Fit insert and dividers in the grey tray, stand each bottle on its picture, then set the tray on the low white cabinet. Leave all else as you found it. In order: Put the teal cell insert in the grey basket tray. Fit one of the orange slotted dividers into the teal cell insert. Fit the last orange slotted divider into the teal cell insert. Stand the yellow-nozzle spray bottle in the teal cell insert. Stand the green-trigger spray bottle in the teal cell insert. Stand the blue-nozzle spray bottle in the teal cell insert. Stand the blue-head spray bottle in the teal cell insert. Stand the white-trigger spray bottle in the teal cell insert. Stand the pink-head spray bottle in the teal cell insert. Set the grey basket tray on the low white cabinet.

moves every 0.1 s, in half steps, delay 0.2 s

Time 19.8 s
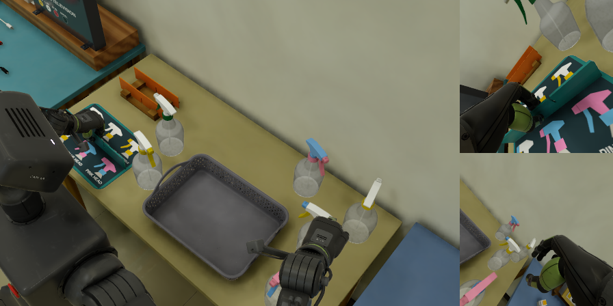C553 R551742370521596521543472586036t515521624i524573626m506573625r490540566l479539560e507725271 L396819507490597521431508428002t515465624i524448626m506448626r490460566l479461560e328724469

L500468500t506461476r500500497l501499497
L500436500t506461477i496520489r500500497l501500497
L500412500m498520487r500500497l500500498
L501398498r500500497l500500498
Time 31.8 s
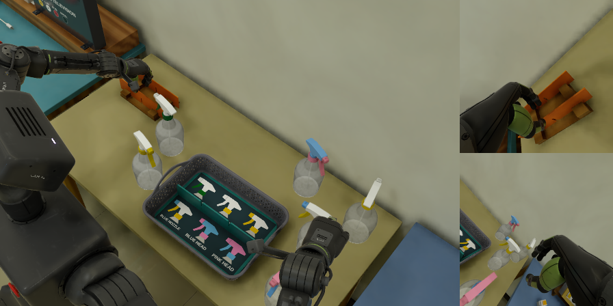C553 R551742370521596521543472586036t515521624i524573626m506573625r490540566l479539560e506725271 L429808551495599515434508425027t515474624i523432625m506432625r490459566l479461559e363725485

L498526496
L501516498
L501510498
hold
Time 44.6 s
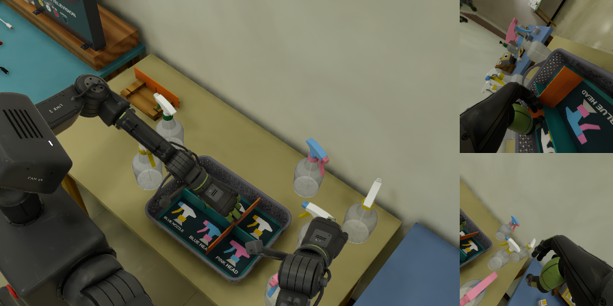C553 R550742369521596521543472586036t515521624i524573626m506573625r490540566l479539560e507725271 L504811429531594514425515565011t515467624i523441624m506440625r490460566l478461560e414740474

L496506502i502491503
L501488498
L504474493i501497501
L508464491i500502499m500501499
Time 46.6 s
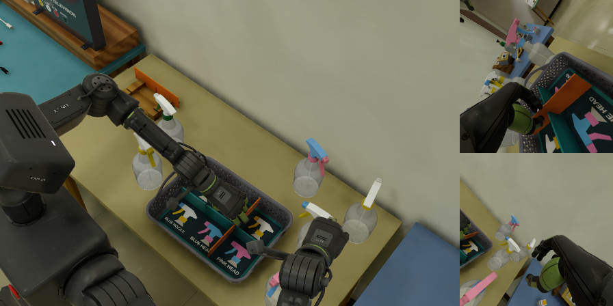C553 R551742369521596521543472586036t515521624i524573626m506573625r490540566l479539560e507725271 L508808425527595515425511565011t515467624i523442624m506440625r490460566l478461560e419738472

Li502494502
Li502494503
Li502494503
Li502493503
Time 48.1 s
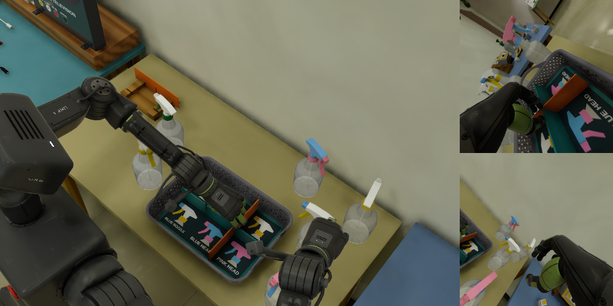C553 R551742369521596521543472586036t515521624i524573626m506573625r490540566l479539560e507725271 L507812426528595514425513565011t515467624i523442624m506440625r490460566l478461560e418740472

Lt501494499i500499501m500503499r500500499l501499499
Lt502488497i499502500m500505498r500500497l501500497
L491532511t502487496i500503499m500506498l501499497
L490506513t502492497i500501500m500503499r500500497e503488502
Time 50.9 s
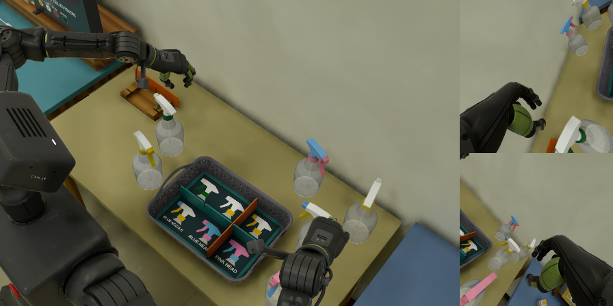C553 R551742370521596521543472586036t515521624i524573626m506573625r490540566l479539560e506726271 L464762515506597522405512471027t515474625i524432625m506432625r490460566l478460560e364712486

L459540585498472499500
L461556577497474501500
L464564572499476502500
L468572567500478500500
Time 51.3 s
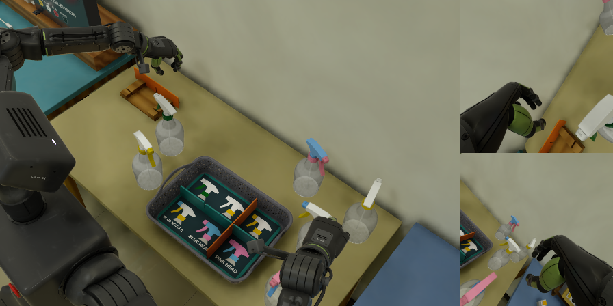C553 R551742370521596521543472586036t515521624i524573626m506573625r490540566l479539560e506726271 L455770534501598520414511451027t515474625i524432625m506432625r490460566l478460560e364715486

L471576562500480500500e527528503
L472578560500480500500e538526503
L472576560498480499500e542534500
L473576559498482499500
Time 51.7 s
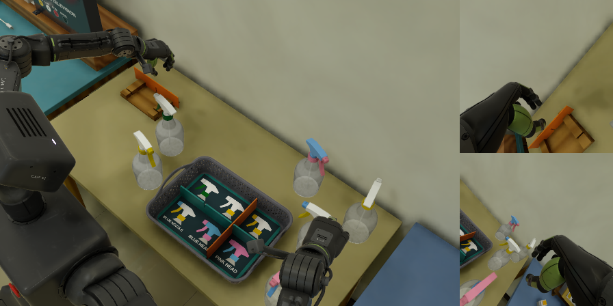C553 R551743370520596520543472586036t515521624i524573626m506573625r490540566l479539560e506725271 L447787549497598518423509437027t515474625i524432625m506432625r490460566l478460560e370721487

L474574552500482500500
L480552539500486500500
L486534526500492500500
L493514512
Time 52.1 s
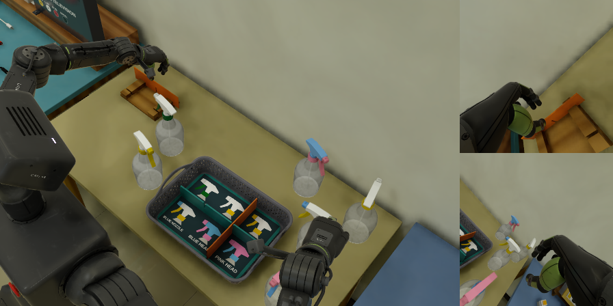C553 R551743370521596520543472586036t515521624i524573626m506573625r490540566l479539560e506725271 L441803562495599516433508426027t515474625i524432625m506432625r490460566l478460560e380730486

hold
hold
hold
L498498499500498500500
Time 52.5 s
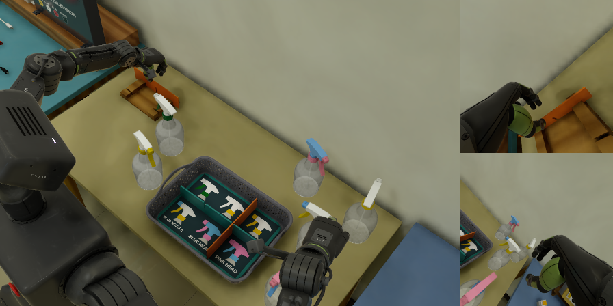C553 R551742370521596521543472586036t515521624i524573626m506573625r490540566l479539560e506725271 L440806564495599516434508425027t515474625i524432625m506432625r490460566l478460560e382732485

L499502497
L498516492
L497532489501502498500
L498534492
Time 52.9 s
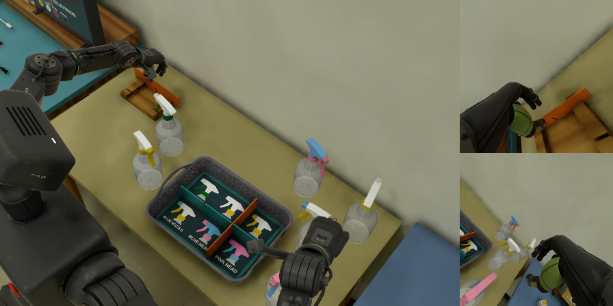C553 R551743370520596521543472586036t515521624i524573626m506573625r490540566l479539560e506725271 L440808564494599516435508424027t515474625i524432625m506432625r490460566l478460560e382733485

L498528496
L499518497
L498508499
L498500499500500500500
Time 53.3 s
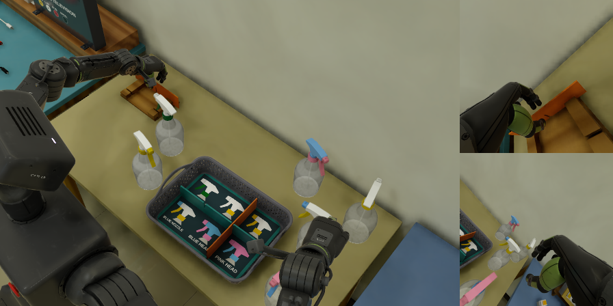C553 R551743370521596520543472586036t515521624i524573626m506573625r490540566l479539560e506725271 L440815563495599516434509425027t515474625i524432625m506432625r490460566l478460560e384737484

hold
hold
Lt500494500i500505500m500505500
hold
Lt500494500i500505500
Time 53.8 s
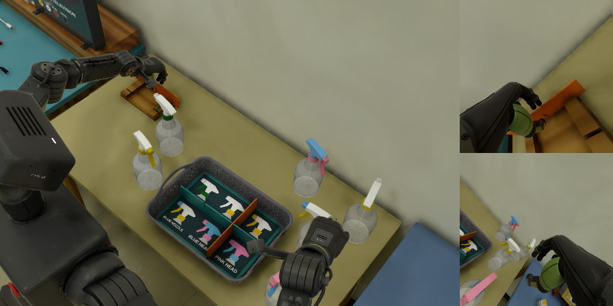C553 R551742370521596521543472586036t515521624i524573626m506573625r490540566l479539560e506725271 L440815563495599516434509425025t515473625i524433625m506433625r490460566l478460560e384738484

Lt500495500i500505500m500505500
Lt500495500i500505500m500505500
Lt500495500i500505500m500505500
Lt500495500i500505500m500505500
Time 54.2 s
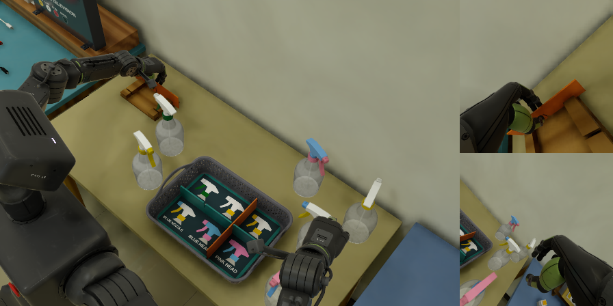C553 R551743370521596521543472586036t515521624i524573626m506573625r490540566l479539560e506725271 L440815563495599516434509425011t515466625i524440625m506440625r490460566l478460560e384738484

Lt500495500i500505500m500505500
Lt500495500i500505500m500505500
Lt500495500i500505500m500505500
Lt501489496i499505498m500504498l500500499
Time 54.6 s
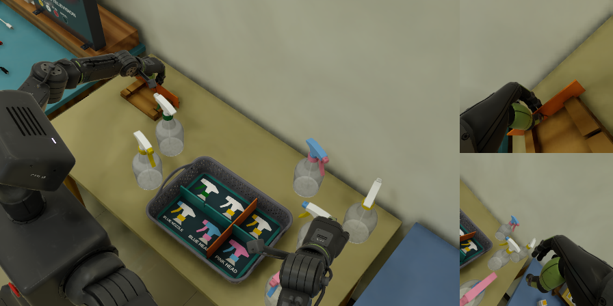C553 R551743370521596521543472586036t515521624i524573626m506573625r490540566l479539560e506725271 L440815563495599516434509425001t515461625i524445626m506445626r490460566l478460560e384738484

Lt503472487i497512494m499511493r500500497l500500498
Lt506459474i495519489m498518487l501500497
Lt507458473i495521489m498520487r500500497
L499492497i494523489m498521487r500500497l501499498
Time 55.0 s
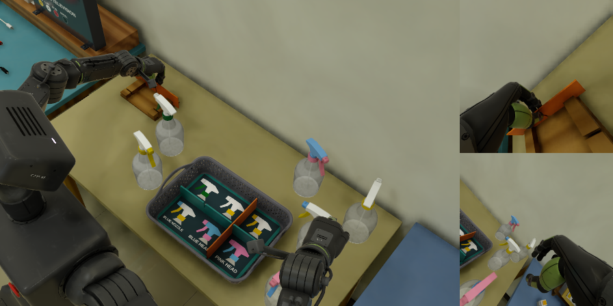C553 R551743370520596521543472586036t515521624i524573626m506573625r490540566l479539560e506725271 L440815563495599516434509425000t515458624i524446625m506446625r490460564l478460558e384738484

L499468497i495523488r500500497l501500498
L500440493500496500500r500500497l500500498
L506422475500490500500r500500497l500500498e462438516
L513416456500486500500e461436513
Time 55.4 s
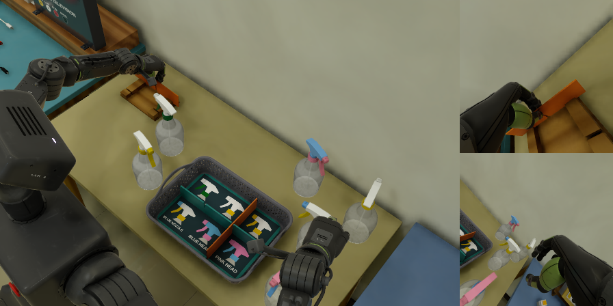C553 R551743370520596520543472586036t515521624i524573626m506573625r490540566l479539560e506725271 L440809563495599516435509424000t515457624i524446625m507446625r490460561l479460555e381733485

L518414445500480500500r500499497l500499498e464446506
L520412442500478500500e473452502
L523414441500478500500
L522414438500476500500r500499499l500499498
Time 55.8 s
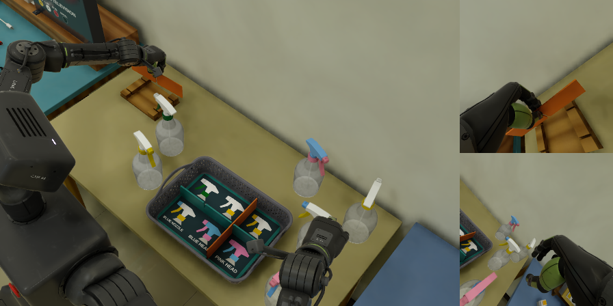C553 R551742370521596521543472586036t515521624i524573626m506573625r490540566l479539560e506726271 L444791552493599516446509416000t515457624i523446625m507446625r490459558l478459553e372721487

L522414438498476499500
L522416438498476499500
L525420433499474502500r499499499
L527426427499474502500e536462499
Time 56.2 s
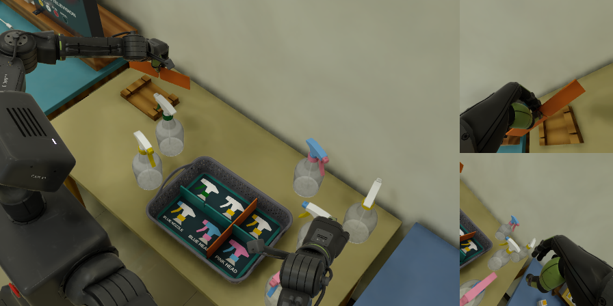C553 R551743370520596520543472586036t515521624i524573626m506573625r490540566l479539560e506726271 L449773538491599514462510408000t515457624i523446625m507446625r490459557l478458551e372714487

L529438419498472499500
L532448411497468501500
L535462406497466501500
L537474403497464501500e583482488
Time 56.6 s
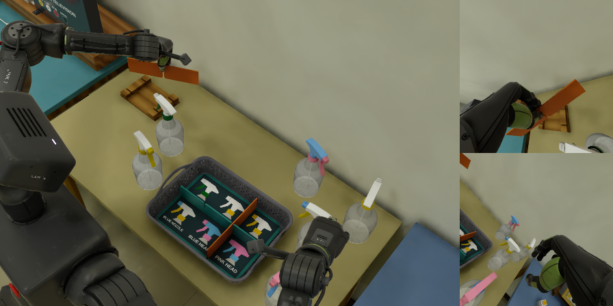C553 R551743370520596520543472586036t515521624i524573626m506573625r490540566l479539560e506726271 L456759521488599512482510402000t515457624i523446625m507446625r490458556l478458551e381707487

L535488402499464502500e586484483
L536496400499464502500e593482476
L535500399497464501500e594470467
L534500401497462501500e594456455
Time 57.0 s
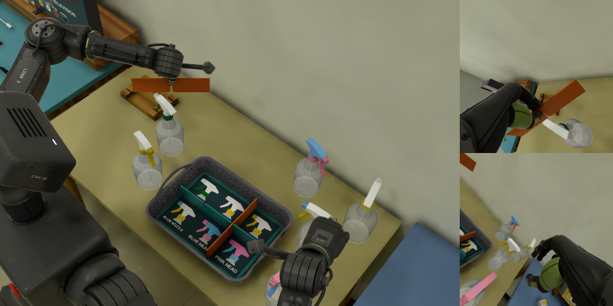C553 R551743370520596520543472586036t515521624i524573626m506573625r490540566l479539560e506726271 L464756500485599509509510401000t515457624i523446625m507446625r490458556l478458551e398703483

L533500402498462499500e593454445
L533498402498464499500e589458437
L532498404500464500500e584462430
L532498407500464500500e581466423
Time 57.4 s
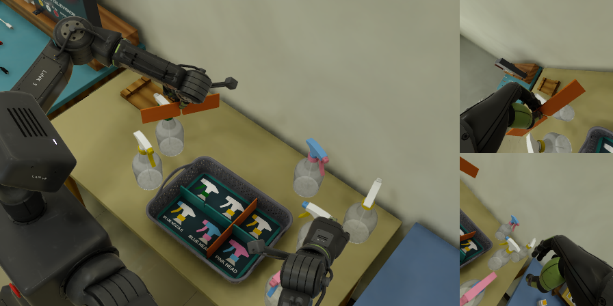C553 R551743369520596521543472586036t515521624i524573626m506573625r490540566l479539560e506726271 L472756479484599504536509407000t515457624i523446625m507446625r490458556l478458551e418693472

L532500407498464499500e574480423
L532508404498464499500e567506431
L529524408498466499500e564544446
L528542418498470499500e556562455
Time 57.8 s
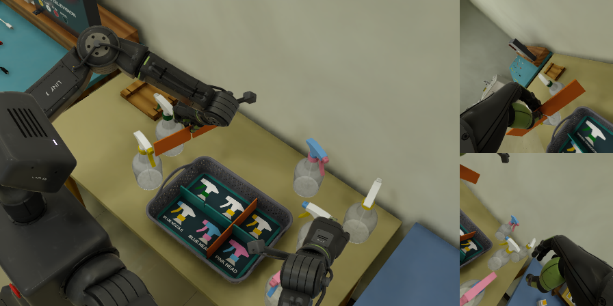C553 R551743369520596521543472586036t515521624i524573626m506573625r490540566l479539560e506725271 L481757457483599499561510421000t515457624i523446625m507446625r490458556l478458551e435689456

L521566436498474499500e548572461
L514584452498482499500e537580471
L507594469499490497500e524590484
Re500498500 L502598482499494497500e514594490
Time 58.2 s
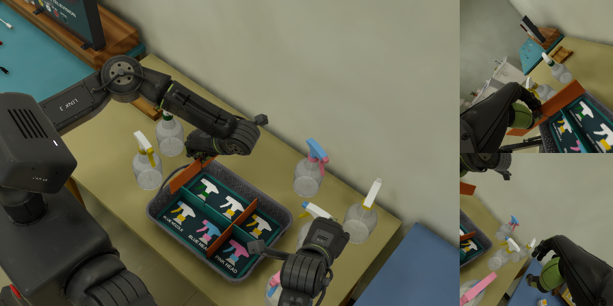C553 R551743369520596521543472586036t515521624i524573626m506573625r490540566l479539560e507725271 L486771442484599495575509434000t515457624i523446625m507446625r490458556l478458551e445705448

L499596490e507592488
L499588494e502586485
L498566496500498500500e502566482
L498544496e501546484
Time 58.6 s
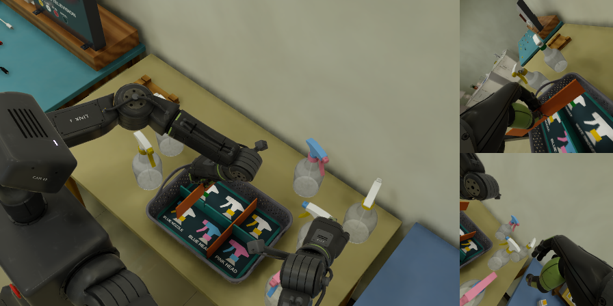C553 R551742370521596521543472586036t515521624i524573626m506573625r490540566l479539560e506725271 L487792440484599495577509437000t515457624i523446625m507446625r490458556l478458551e446724446

L498520499t506460475r500499500
hold
hold
L497500501
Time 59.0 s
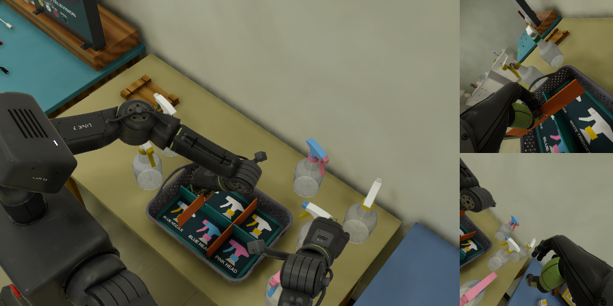C553 R551743369520596521543472586036t515521624i524573626m506573625r490540566l479539560e506725271 L487798439484599495577509437000t515457624i523446625m507446625r490457556l478458551e446731444

L496510502501500498500
L497520505503502499500
L497526505e499532487
L496528502502500501500e498536485
L497526501e500528481
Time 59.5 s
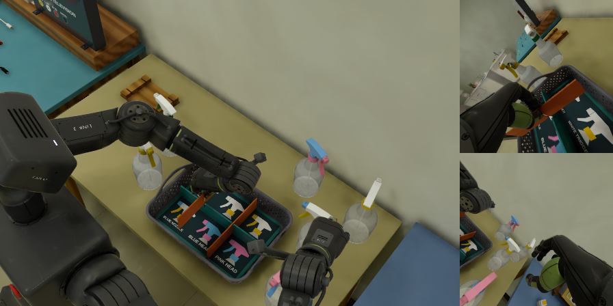C553 R551743369520596521543472586036t515521624i524573626m506573625r490540566l479539560e507725271 L488802440484599496577510437000t515457624i523446625m507446625r490457556l478458551e446734443

L498524499e502522482
L497532498e498526485
L497536498t507459474i495522489e498528485
L498536499e497526482
